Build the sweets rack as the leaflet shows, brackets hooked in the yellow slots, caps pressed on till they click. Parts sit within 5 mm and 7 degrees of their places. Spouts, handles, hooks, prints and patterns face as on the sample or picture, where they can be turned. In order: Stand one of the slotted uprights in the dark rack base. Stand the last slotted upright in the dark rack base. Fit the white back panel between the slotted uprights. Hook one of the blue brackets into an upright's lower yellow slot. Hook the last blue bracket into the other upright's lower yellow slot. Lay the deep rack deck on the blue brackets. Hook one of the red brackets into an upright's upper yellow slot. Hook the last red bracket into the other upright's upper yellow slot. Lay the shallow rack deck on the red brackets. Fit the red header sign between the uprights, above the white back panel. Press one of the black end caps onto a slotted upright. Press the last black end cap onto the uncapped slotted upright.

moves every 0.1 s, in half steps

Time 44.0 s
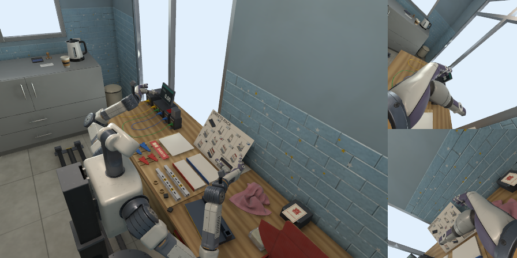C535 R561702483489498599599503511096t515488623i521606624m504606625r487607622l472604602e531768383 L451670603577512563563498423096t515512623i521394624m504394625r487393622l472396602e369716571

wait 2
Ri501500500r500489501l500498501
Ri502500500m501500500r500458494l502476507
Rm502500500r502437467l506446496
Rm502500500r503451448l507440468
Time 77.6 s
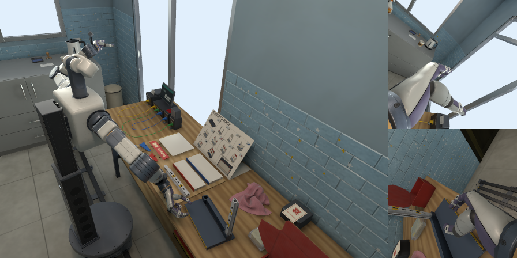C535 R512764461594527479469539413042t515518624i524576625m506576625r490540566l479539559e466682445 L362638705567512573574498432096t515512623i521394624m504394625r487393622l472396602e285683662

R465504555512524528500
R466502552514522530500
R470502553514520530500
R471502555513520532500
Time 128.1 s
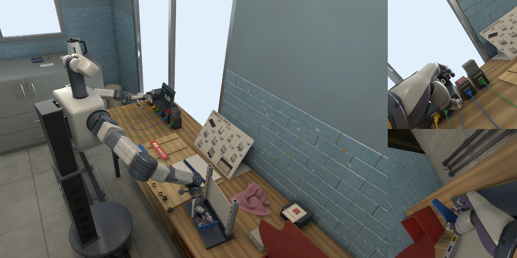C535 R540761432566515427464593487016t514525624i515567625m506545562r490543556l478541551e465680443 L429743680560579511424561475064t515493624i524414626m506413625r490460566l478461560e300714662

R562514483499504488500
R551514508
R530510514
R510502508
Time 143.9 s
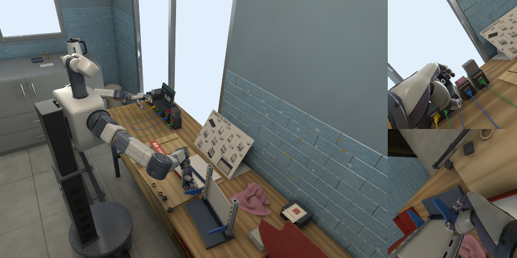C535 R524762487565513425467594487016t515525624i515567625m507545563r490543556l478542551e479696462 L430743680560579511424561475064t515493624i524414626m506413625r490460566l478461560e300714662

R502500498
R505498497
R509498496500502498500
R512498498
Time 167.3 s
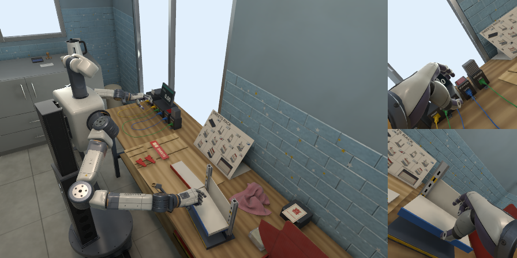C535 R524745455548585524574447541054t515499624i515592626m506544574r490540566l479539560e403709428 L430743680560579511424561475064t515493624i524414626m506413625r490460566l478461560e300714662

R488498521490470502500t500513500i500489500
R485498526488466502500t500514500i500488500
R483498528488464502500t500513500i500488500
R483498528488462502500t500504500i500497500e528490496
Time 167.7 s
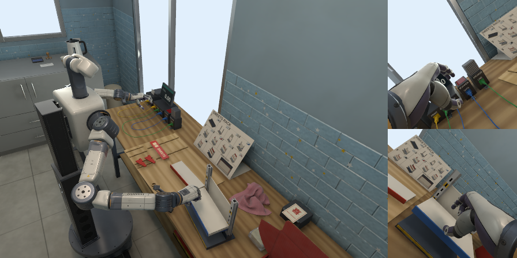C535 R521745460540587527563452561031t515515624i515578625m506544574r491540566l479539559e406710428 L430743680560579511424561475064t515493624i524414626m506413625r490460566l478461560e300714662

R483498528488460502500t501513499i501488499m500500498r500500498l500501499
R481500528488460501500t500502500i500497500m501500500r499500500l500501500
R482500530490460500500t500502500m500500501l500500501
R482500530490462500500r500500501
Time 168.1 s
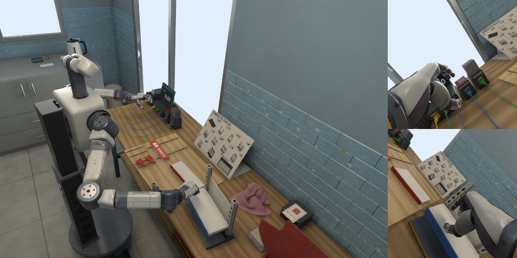C535 R517744466532590530543458580025t515519624i515574625m506544574r490540566l479539560e412708427 L430743680560579511424561475064t515493624i524414626m506413625r490460566l478461560e300714662

R482500530489462498500
R480500531491462498500
R478500531491460498500
R478500531491462498500
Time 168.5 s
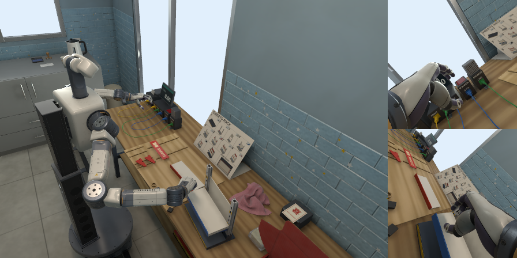C535 R512745473525591532519463591025t515519624i515575625m506544574r490540566l479539560e418707427 L430743680560579511424561475064t515493624i524414626m506413625r490460566l478461560e300714662

R480502533493462495500
R478502533493460495500
R476502534493460495500
R476502534493460495500
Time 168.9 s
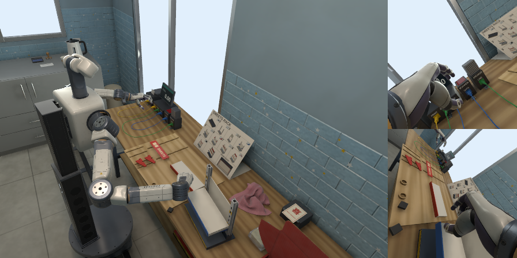C535 R508745479519592533493468594025t515519624i515575625m506544574r490540566l479539560e424705428 L430743680560579511424561475064t515493624i524414626m506413625r490460566l478461560e300714662

R476504534494460493500
R474504534494460493500
R475504536496462493500
R473504536496462493500
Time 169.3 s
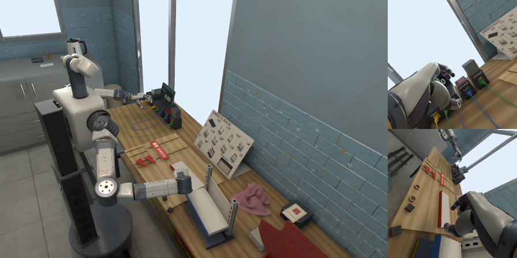C535 R502746486515593535465472590025t515519624i515575625m506544574r490540566l479539560e429703428 L430743680560579511424561475064t515493624i524414626m506413625r490460566l478461560e300714662

R475504536496462493500
R473504536496460493500
R473506536496460493500
R471506537498462492500
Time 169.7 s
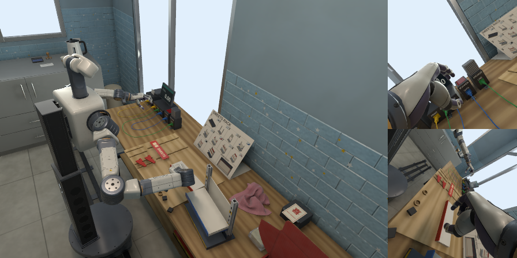C535 R497747494510593536441477577025t515519624i515575625m506544574r490540566l479539560e435701429 L430743680560579511424561475064t515493624i524414626m506413625r490460566l478461560e300714662

R469506537498462492500
R469506539498460492500e528492508
R470508541498460492500e531492510
R470508541498462492500e531488510
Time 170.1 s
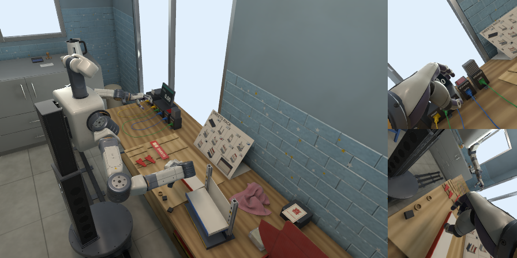C535 R490748502506593537421482558025t515519624i515575625m506544574r490540566l479539560e441699431 L430743680560579511424561475064t515493624i524414626m506413625r490460566l478461560e300714662

R467508540500462492500e533484511
R466508540500460492500e537476513
R466510542500460492500e544458513
R464510544500462492500e549450518
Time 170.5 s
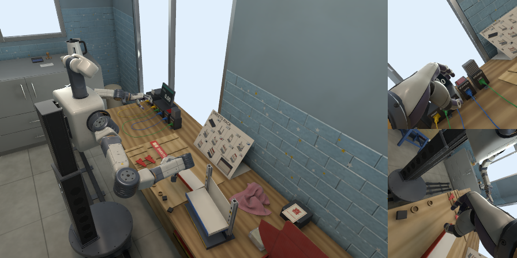C535 R483750510501593538407487534025t515519624i515575625m506544574r490540566l479539560e448694433 L430743680560579511424561475064t515493624i524414626m506413625r490460566l478461560e300714662

R462510545500462492500e552448524
R462510545500460492500e556456531
R461512547500460492500e554466534
R461512549500462492500
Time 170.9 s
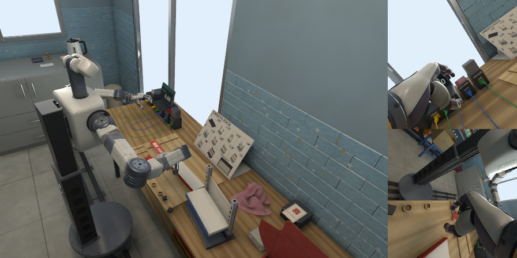C535 R475752520496593537401493507025t515519624i515575625m506544574r490540566l479539560e459685439 L430743680560579511424561475064t515493624i524414626m506413625r490460566l478461560e300714662

R459514549501462494500
R459514549501460494500
R455514550499460494500
R454516553499460494500
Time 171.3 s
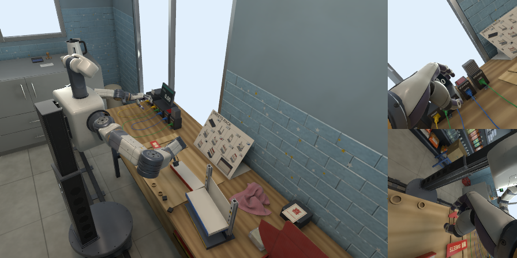C535 R466755530491593535402498480025t515519624i515575625m506544574r490540566l479539560e471681449 L430743680560579511424561475064t515493624i524414626m506413625r490460566l478461560e300714662

R452516553499462496500
R451518557499460496500
R449518558499460496500
R449520560499460496500
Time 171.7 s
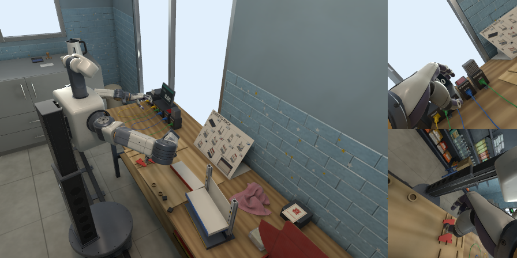C535 R456759541484594530412500453025t515519624i515575625m506544574r490540566l479539560e483679467 L430743680560579511424561475064t515493624i524414626m506413625r490460566l478461560e300714662

R446520563499462496500
R442522565498462498500
R439524568496460501500
R441528568496462501500
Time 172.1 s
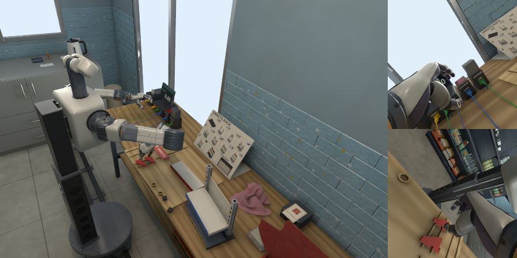C535 R444764555477595523428500431025t515519624i515575625m506544574r490540566l479539560e493680492 L430743680560579511424561475064t515493624i524414626m506413625r490460566l478461560e300714662

R446530563496466501500
R459536546496476501500
R477542525498486500500e497522564
R491538508
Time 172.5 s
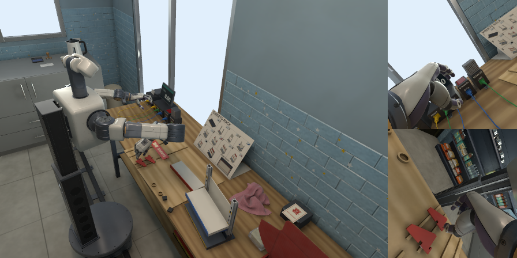C535 R437772563474595517439498421025t515519624i515575625m506544574r490540566l479539560e493686514 L430743680560579511424561475064t515493624i524414626m506413625r490460566l478461560e300714662

R500520500
hold
hold
hold
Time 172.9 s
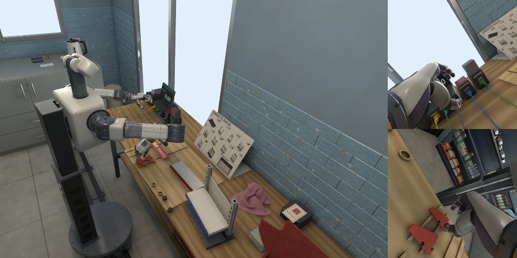C535 R437773562474595517439498421025t515519624i515575625m506544574r490540566l479539560e493687515 L430743680560579511424561475064t515493624i524414626m506413625r490460566l478461560e300714662

R500524500
R500548500
R500558498
R500550498e496524511
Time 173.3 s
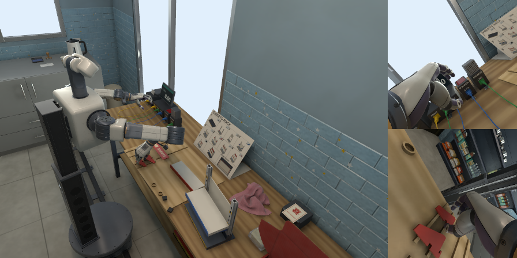C535 R437782562474595517439498421025t515519624i515575625m506544574r490540566l479539560e493692516 L430743680560579511424561475064t515493624i524414626m506413625r490460566l478461560e300714662

R500530498
hold
R500500500
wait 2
Rt500505500i500495500
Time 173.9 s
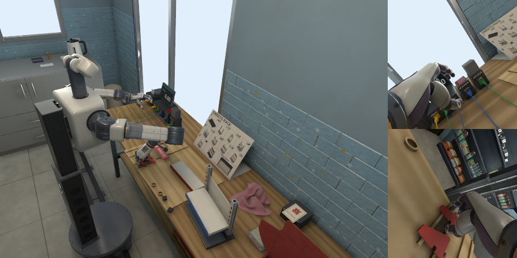C535 R437785562474595517439498421025t515519624i515575625m506544574r490540566l479539560e492693517 L430743680560579511424561475064t515493624i524414626m506413625r490460566l478461560e300714662

hold
Ri500495500
Rt500503500i500495500
Rt500503500i500495500
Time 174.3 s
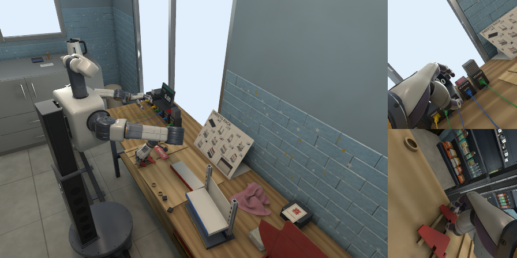C535 R437784562474595517439498421017t515524624i516569626m506544574r490540566l479539560e492693517 L430743680560579511424561475064t515493624i524414626m506413625r490460566l478461560e300714662

Rt500503500i500494500
Rt500501500i500497499
Rt501508498i501491497m500500498r500500498l500500498
Rt501514497i502487496m500500497r500500497l501500497
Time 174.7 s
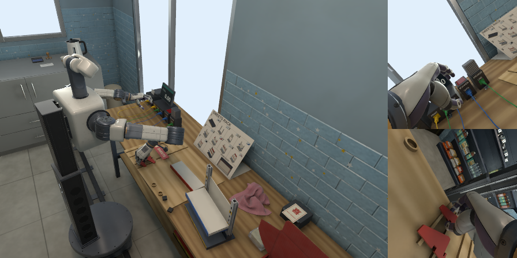C535 R437784562474595517439498421015t515525624i516566625m506544574r490540566l479539559e492693517 L430743680560579511424561475064t515493624i524414626m506413625r490460566l478461560e300714662

Rt501516496i502486496m500500497r500500497
Rt501516496i502486496m500500497r500500497l501501497
Ri501485496m500500497r500500497
Rm500500497r500500497l500500498
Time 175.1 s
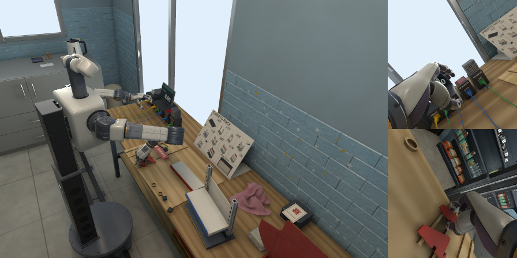C535 R437784562474595517439498421013t515526624i516565625m506544570r490540561l479540556e492693517 L430743680560579511424561475064t515493624i524414626m506413625r490460566l478461560e300714662

Rm500500497r500500497l500500498
hold
R500496500m500500497r500501497l500501498
R500474500
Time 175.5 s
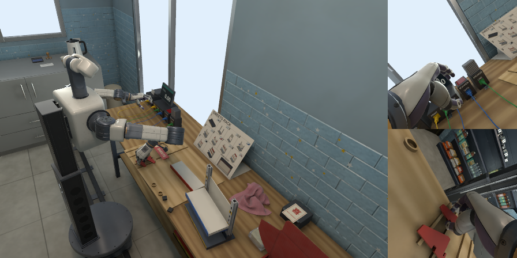C535 R437784562474595517439498421013t515526624i515565625m506544566r491540558l479540553e492693517 L430743680560579511424561475064t515493624i524414626m506413625r490460566l478461560e300714662

R504450499500502498500m500500497l500501498
R519432486501508494500r499501499e508450461
R538426465498514488500
R558440445496520482500
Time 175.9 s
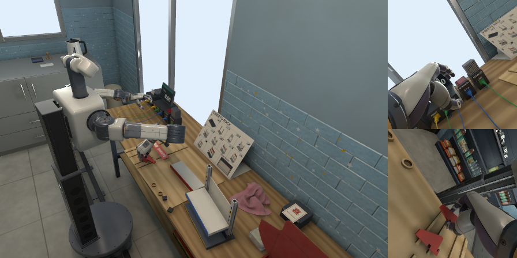C535 R442771558481596518434501425013t515526624i515565625m506544563r490541557l478541551e494684509 L430743680560579511424561475064t515493624i524414626m506413625r490460566l478461560e300714662

R571456432495526477500m500501499r500502499l500501499
R578466426494530473500
R579468428494530473500e477482380
R579468428494530473500
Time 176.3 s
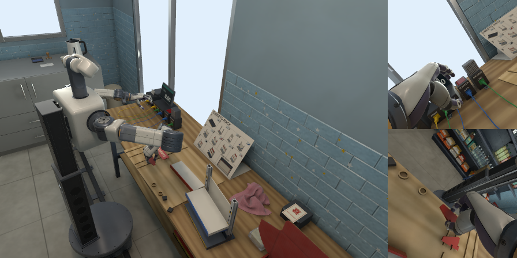C535 R459763543502599517421512440014t515526624i515565625m506545563r490543556l478542551e491678486 L430743680560579511424561475064t515493624i524414626m506413625r490460566l478461560e300714662

R576468427492530473500
R576470425492530473500
R576470425490530473500
R576472423490530473500
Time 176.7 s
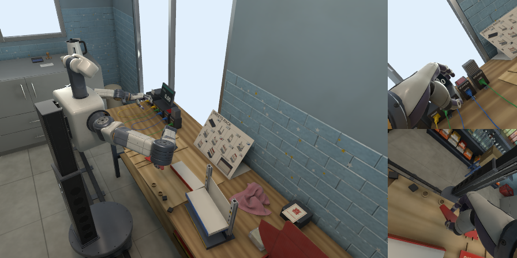C535 R475757527523597509413524457014t515526624i515565625m506545563r490543556l478542551e482677464 L430743680560579511424561475064t515493624i524414626m506413625r490460566l478461560e300714662

R574472423490528473500
R574474423488528472500
R574474423488528472500
R573474421486530472500
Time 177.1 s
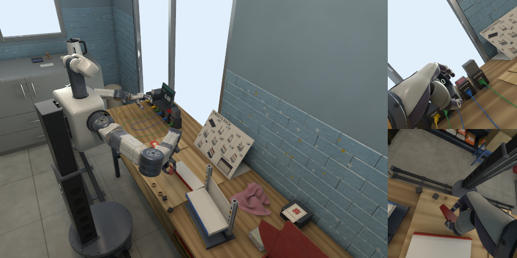C535 R490752511541591495412538472014t515526624i515565625m506545563r490543556l478542551e472680450 L430743680560579511424561475064t515493624i524414626m506413625r490460566l478461560e300714662

R571476420486528474500
R569478418486528472500
R568478416486528472500
R566478417484526473500
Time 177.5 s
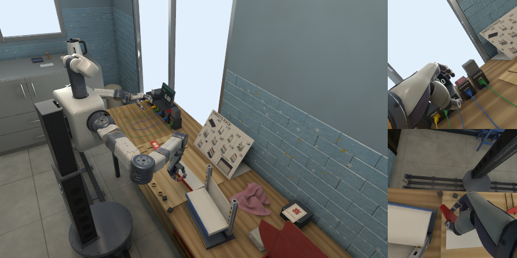C535 R505747493554581478416552485014t515526624i515565625m506545563r490543556l478542551e464683442 L430743680560579511424561475064t515493624i524414626m506413625r490460566l478461560e300714662

R566480417484526473500
R564482415484526473500
R561484413482524471500
R559484412482522471500e479508486
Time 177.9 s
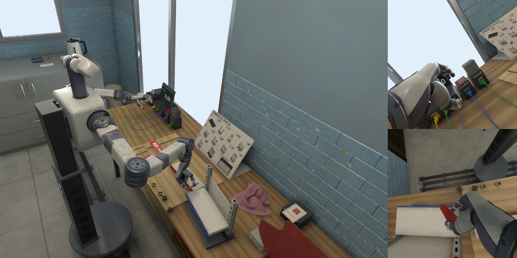C535 R518742475563566458425566492014t515526624i515565625m506545563r490543556l478542551e458684439 L430743680560579511424561475064t515493624i524414626m506413625r490460566l478461560e300714662

R557486410482522471500t500515496i503485495e481512488
R555488411482522471500
R554490409481520469500
R552492407479518470500
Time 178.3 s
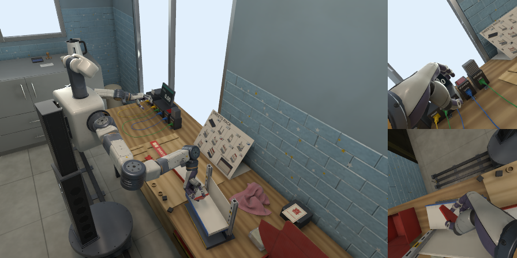C535 R529739455566547441439579494014t514526624i516565625m506545563r490543556l478542551e455685436 L430743680560579511424561475064t515493624i524414626m506413625r490460566l478461560e300714662

R548494406479518470500
R547494402479518468500e489506494
R546498407481514467500
R553504423482512471500
